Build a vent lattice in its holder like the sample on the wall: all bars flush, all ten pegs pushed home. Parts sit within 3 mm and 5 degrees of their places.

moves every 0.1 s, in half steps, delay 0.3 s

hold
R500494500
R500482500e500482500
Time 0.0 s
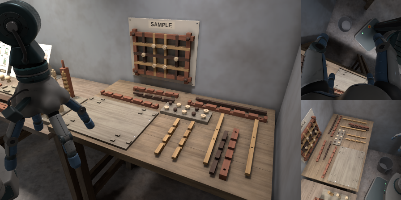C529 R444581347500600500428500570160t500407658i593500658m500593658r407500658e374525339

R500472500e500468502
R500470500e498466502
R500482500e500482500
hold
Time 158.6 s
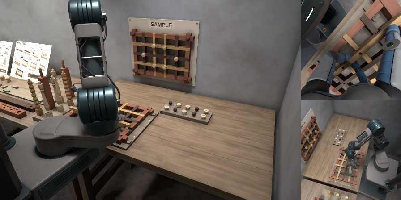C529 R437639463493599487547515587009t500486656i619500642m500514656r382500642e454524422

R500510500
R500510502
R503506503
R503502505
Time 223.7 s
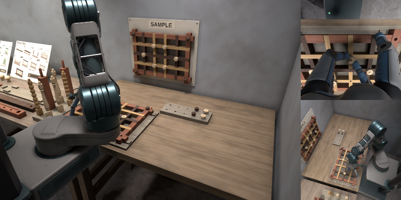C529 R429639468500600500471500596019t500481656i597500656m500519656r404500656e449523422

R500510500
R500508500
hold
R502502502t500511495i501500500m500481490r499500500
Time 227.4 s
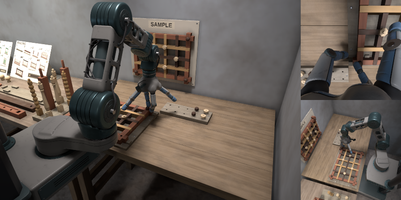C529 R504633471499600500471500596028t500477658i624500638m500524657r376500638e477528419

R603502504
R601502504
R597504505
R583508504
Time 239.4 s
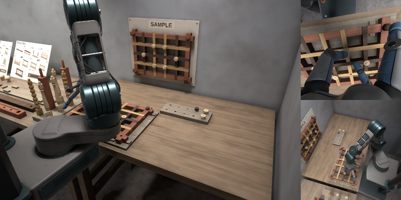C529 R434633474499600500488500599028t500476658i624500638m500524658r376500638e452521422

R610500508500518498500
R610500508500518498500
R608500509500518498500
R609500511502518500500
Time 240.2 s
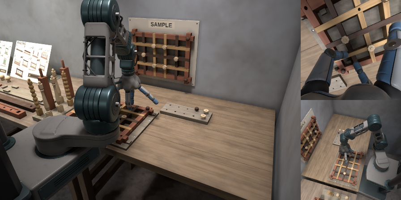C529 R481633478499600500513500599028t500476658i624500638m500524658r376500638e467524422

R610500508502518498500
R608500509500516498500e547528516
R609500511500516498500e549532518
R610500508502516498500e551534517
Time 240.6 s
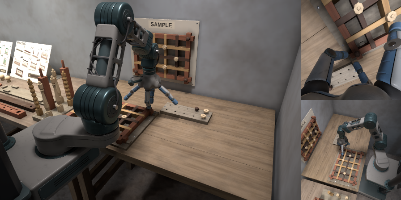C529 R504633479499600500525500597028t500476658i624500638m500524658r376500638e477528426

R609500511502516500500
R609500511502514500500
R607502509502514498500
R602506508500512498500
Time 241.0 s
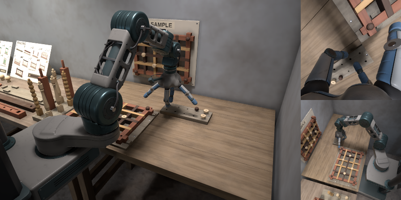C529 R528633481499600500536500593028t500476658i624500638m500524658r376500638e489536430

R590508509500510498500
R574512508502508498500
R550518505502506498500
R530522504
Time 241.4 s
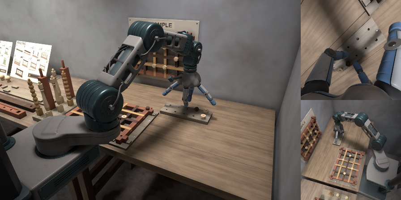C529 R550634482499600500545501589028t500476658i624500638m500524658r376500638e500546436

R513516503
hold
hold
hold
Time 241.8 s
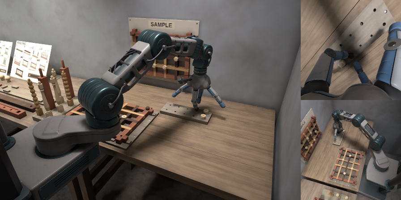C529 R557638483499600500547500588028t500476658i624500638m500524658r376500638e505552439

R498512500
R498526500
R498528500
R498520500
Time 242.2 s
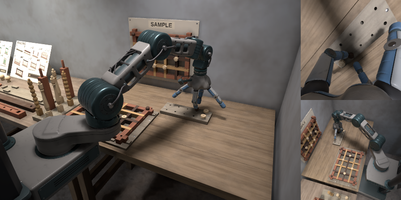C529 R557639483500600500547500588028t500476658i624500638m500524658r376500638e505552439

R500510500500500498500
R500504500
hold
Rt500506500m500495500
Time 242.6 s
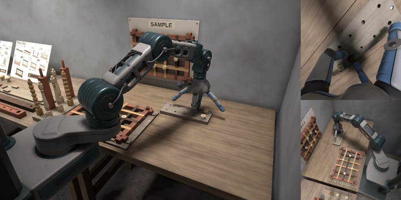C529 R557643483500600500547500588028t500476658i624500638m500524658r376500638e505553440

hold
Rt500506500m500495500
Rt500502499m500498499
Rt500507497i498500502m500490496r502500502
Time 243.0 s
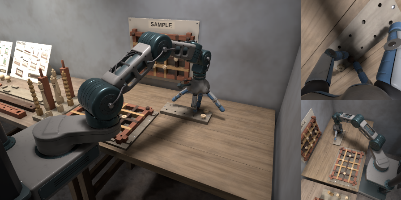C529 R557643483501600500547500588022t500480658i624500638m500521658r376500638e505553440

Rt500513493i496500504m500480490r506500505
Rt500518490i493500506m500474484r507500506
Ri493500505m500475485r507500505
Rt500515492i493500505m500476486r507500505
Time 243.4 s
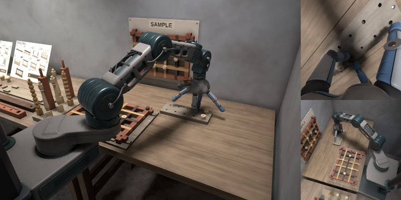C529 R557643483501600500547500588015t500484657i622500639m500517657r378500639e505553440

Ri493500505r507500505
Ri493500505r507500505
R500496500i493500505r507500505
R500476500i493500505r507500505
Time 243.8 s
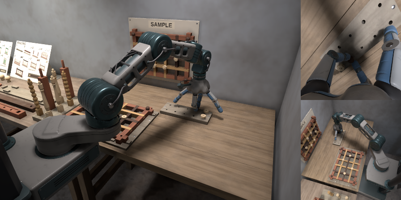C529 R557643483501600500547500588013t500485656i614500646m500517657r386500646e505553440

R493454497500502500500i493500504r507500504
R467448481500506500500i493500504r508500504
R439454464500512500500i493500504r507500504e461440451
R417468451500518502500i493500503r506500503
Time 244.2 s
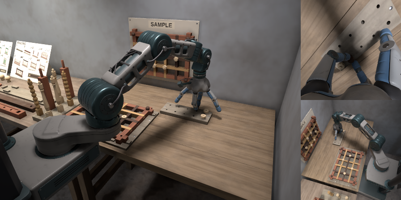C529 R557638483501600500547500588013t500485656i606500651m500517657r394500651e504551439

R408484445500522502500
R402494446498524502500
R401498444498524502500
R401498442498526502500
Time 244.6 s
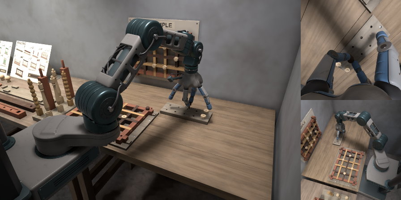C529 R541632474501600501558499582013t500485656i598500655m500517657r401500655e493537427

R401500442500526502500
R401500444500526502500
R403500444498528502500
R403500444498528502500
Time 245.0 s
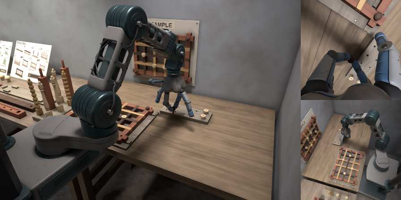C529 R520631462501600500572499569013t500485656i597500655m500517657r402500656e481526415

R401500444498528502500
R401500444498526502500
R404502446500526502500
R406502445500524502500e460494431
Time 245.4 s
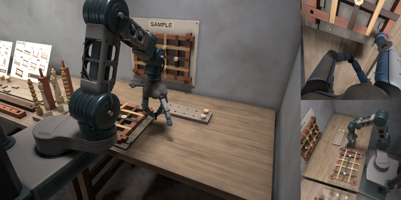C529 R499631450501600500585499553013t500485656i597500655m500517657r402500656e469520403

R408502447498522502500e462500431
R417504451498518502500e467500444
R432506462500514502500e470498457
R449510474500510502500e476500475
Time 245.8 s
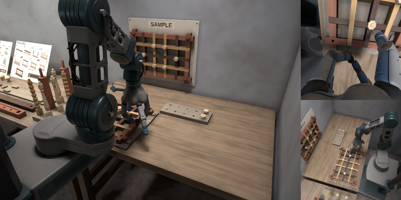C529 R479632438501600500593499537013t500485656i597500655m500517657r402500656e459518389

R465512481498506502500e483502489
R482510492
hold
R500500500500500502500
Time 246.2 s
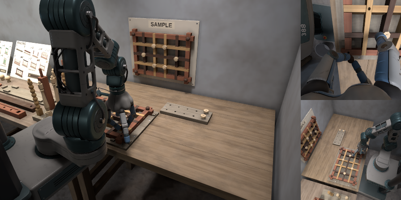C529 R468634432501600500596499529013t500485656i597500655m500517657r402500656e454518383

hold
hold
R502504500
R503508497
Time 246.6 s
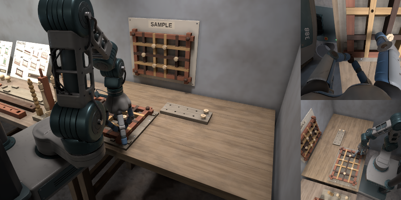C529 R467634432500600500596500529013t500485656i597500655m500517657r402500656e454518383

R503510497
R502508498e493504504
R500508500
R498508500
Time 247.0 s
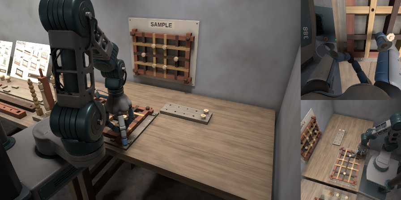C529 R467635431500600500596500529013t500485656i597500655m500517657r402500656e454518383

R500510502
R500510500
R500510498
R500510500
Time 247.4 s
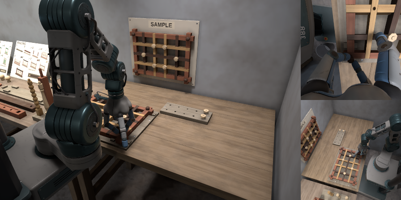C529 R467637432500600500596500529013t500485656i597500655m500517657r402500656e454519385

R500512500
R500512500
R500510500
R500508500
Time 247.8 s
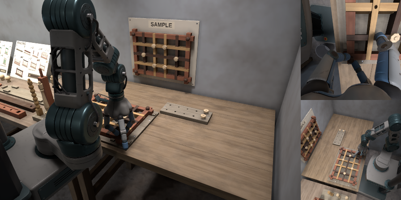C529 R467640431500600500596500529013t500485656i597500655m500517657r402500656e454519387

hold
R500500500
hold
hold
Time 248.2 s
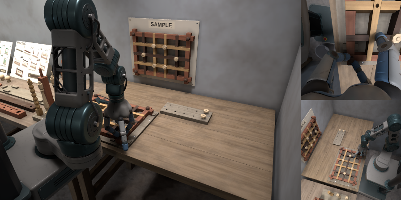C529 R467641431500600500596500529013t500485656i597500655m500517656r402500656e455519388

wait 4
Rt500511495m500481490
R500498500t500504498m500494497
Rt500499500m500501500
R500500500t500497500m500503500
Rt500495500m500504500
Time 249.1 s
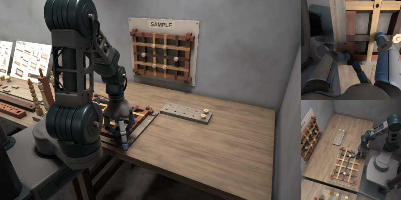C529 R467641431500600500596500529014t500484657i597500655m500517657r402500656e455519388

hold
Rt500497500i508500496m500503500r492500496
Rt500497500i517500491r485500492
Ri516500491m500502500r485500491
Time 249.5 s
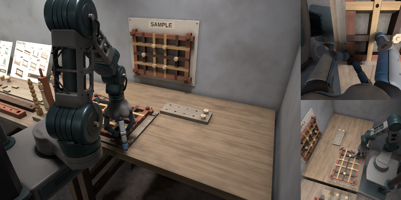C529 R467641431500600500596500529022t500479657i597500655m500521657r402500656e455519388

Rt500498501i517500488r486500490
Ri513500490r488500491
Rr489500492
hold
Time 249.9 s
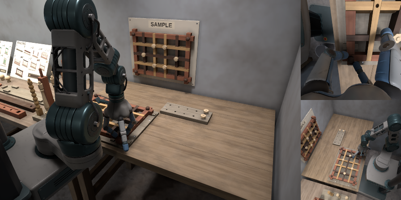C529 R467641431500600500596500529027t500477657i613500646m500523657r387500647e455519388

R500498500i503500498r496500496
R500492500
R502482500t500499500i501500499m500502501
R511472504
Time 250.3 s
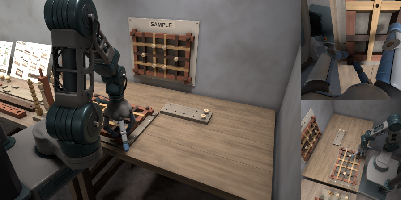C529 R467640431500600500596500529028t500476658i623500639m500523657r377500639e455519388

R525468509
R549478520t500499500m500501500
R574488529
R592494535
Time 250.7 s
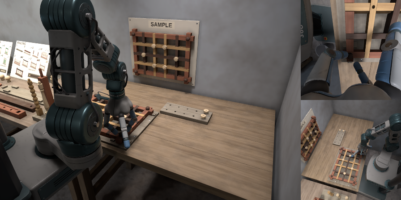C529 R470635432500600500596500529031t500475658i624500638m500525658r376500638e454519384

R599496537500500500500
R599500537
R599500537
R599500537
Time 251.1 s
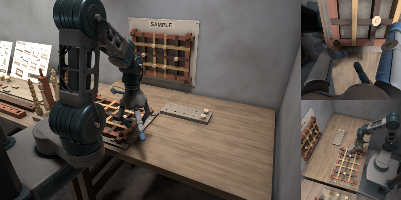C529 R488633439499600500596501529032t500474658i624500638m500525658r376500638e462521391

R600500537
R600502537
R599500537e553536537
R599500539
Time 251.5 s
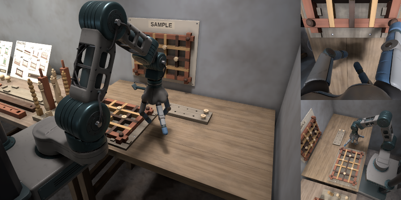C529 R509633447499600500596501529032t500474658i624500638m500525658r376500638e474525401

R599500537
R599502539
R599502537
R596504536
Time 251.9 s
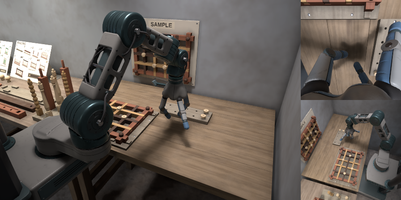C529 R531633455499600500596501529032t500474658i624500638m500525658r376500638e487533410

R592506537
R579510532
R563514527
R543520517502500498500
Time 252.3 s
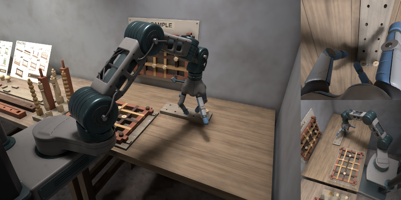C529 R551634462499600500596501529032t500474658i624500638m500525658r376500638e500543420

R525524511
R511516506
hold
hold
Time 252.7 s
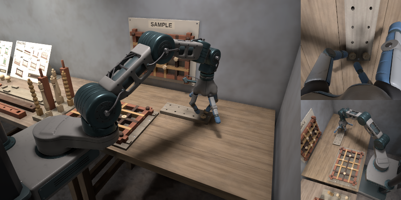C529 R561638466499600500596501529032t500474658i624500638m500525658r376500638e506551426

hold
R500512498
R500524500e502512498
R500526500e504516499
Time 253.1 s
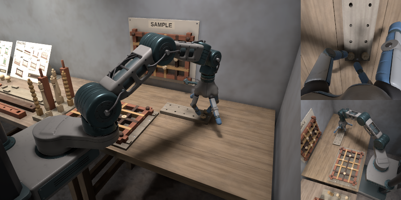C529 R562639466500600500596500529032t500474658i624500638m500525658r376500638e507551426

R500520500e502512500
hold
hold
Rt500506500m500495500
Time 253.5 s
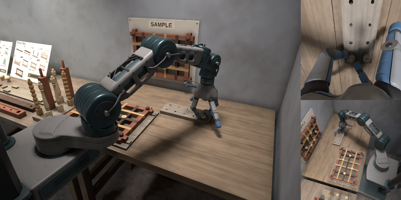C529 R562643466500600500596500529032t500474658i624500638m500525658r376500638e507554426

hold
Rt500506500m500495500
Rt500502499m500498499
Rt500509496i498500502m500487494r502500501
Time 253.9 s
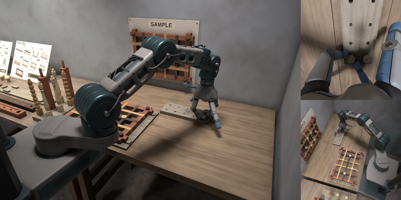C529 R562644466500600500596500529025t500479658i624500638m500522658r376500638e507554426

Rt500515492i495500505m500477487r505500504
Rt500517490i493500506m500473484r507500506
Rt500517491i493500506r507500505
Rt500517491i493500506m500472484r507500505
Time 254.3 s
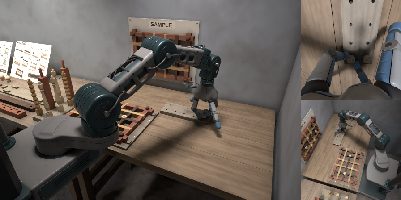C529 R562644466500600500596500529020t500481657i622500640m500520657r378500640e507554426

Rt500519489i493500505m500470481r507500505
Ri494500505m500469480r507500505
R500496500i495500504r507500505
R500478500i494500504m500468480r507500505
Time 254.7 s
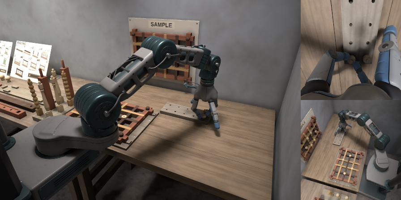C529 R562644466500600500596500529019t500482656i614500647m500520657r386500646e507554426

R494458499t500520489i497500502r507500504
R469450499i499500500m500468479r508500504
R439452495i499500500r507500504
R417464494i498500501r506500503
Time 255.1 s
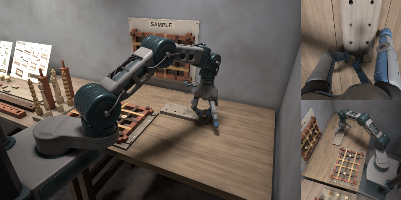C529 R562639466500600500596500529019t500482656i608500651m500520657r394500651e506552425

R402478493t500519489i495500503
R396490494i494500503
R396496494
R394498495e445468473
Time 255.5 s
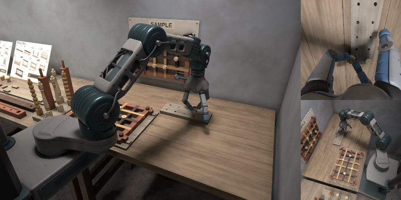C529 R545632465501600500596499529018t500482656i606500652m500520657r401500655e495540420

R394500495i496500502e444472471
R396500492
R396500494
R394500495
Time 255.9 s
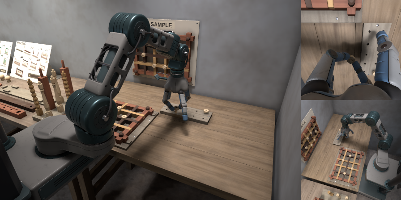C529 R523631464501600500596499529018t500482656i601500654m500520657r402500656e483532414

R394500493
R396500494
R396500494
R396500494
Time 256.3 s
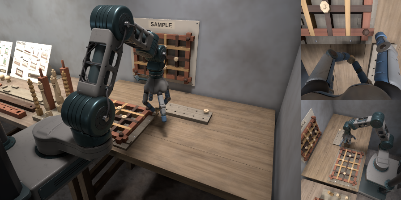C529 R500631463501600500596499529018t500482656i598500656m500520657r402500656e472526410

R396498494
R396500494
R396500494e464496487
R398502494
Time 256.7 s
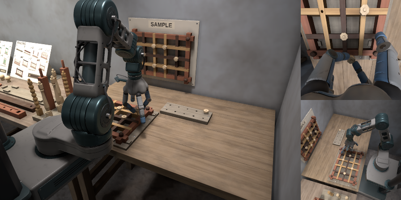C529 R478631462501600500596499529019t500482656i598500656m500520657r402500656e463522406

R404502493
R417506496
R432508497
R450512497e493498514
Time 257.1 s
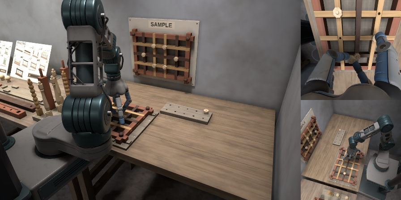C529 R457631461501600500596499529019t500482656i598500656m500520657r402500656e456521404

R467514497e498498517
R484510502
Ri499500500m500467478
hold
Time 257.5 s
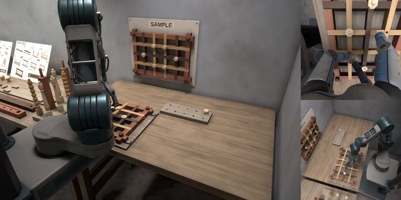C529 R445634460500600500596500529019t500482656i598500656m500520657r402500656e454521407

R502500500
hold
hold
R500502498
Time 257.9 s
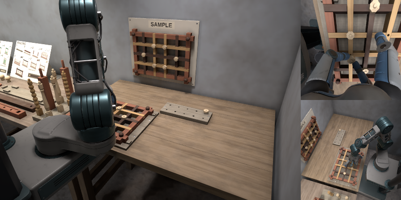C529 R445634460500600500596500529018t500482656i597500656m500520657r402500656e454521407

R502506498
R502508498
R502508498
R500508498
R500508500
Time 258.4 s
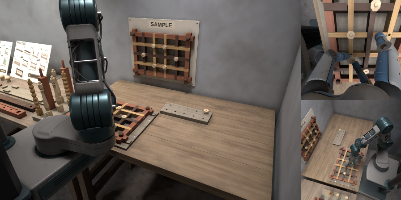C529 R445635460500600500596500529018t500482656i597500656m500520657r402500656e454521408

R500510500
R500510500t500517491m500470481r501500500
R500510500t500516492m500471482
R500512500
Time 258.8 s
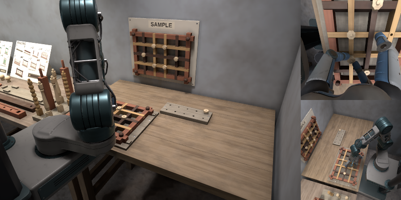C529 R445637460500600500596500529018t500482656i597500656m500520657r402500656e454522409

R500512500
R500510500
R500510500
R500510500
